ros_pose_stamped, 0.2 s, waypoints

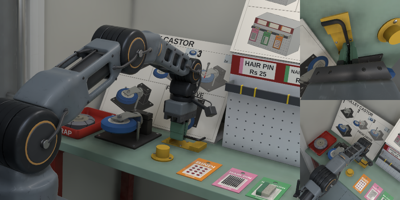R 669 15 852, -5 0 -100, -100 -1 5, 6. Camera -504 -614 1342, 81 51 -28, 54 -84 6
pose: {position: {x: 0.6693, y: 0.0145, z: 0.8517}, orientation: {x: 0.711, y: -0.703, z: -0.017, w: 0.017}}
gripper: {position: 0.0059}

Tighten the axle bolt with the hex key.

pose: {position: {x: 0.6697, y: 0.0145, z: 0.8416}, orientation: {x: 0.711, y: -0.703, z: 0.002, w: -0.001}}
gripper: {position: 0.0000}
